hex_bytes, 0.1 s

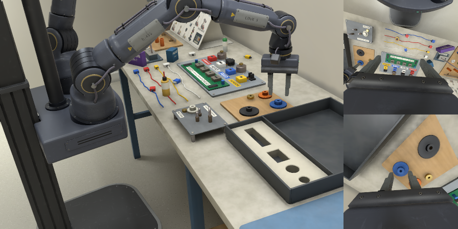R 296 556 1133, 0 100 0, -95 0 32, 40. L -79 269 1341, 0 100 0, -47 0 88, 110. Camera 616, -5 47 88, 100 10 0

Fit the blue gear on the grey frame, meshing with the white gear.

800800800800800800A23800800800800800800000
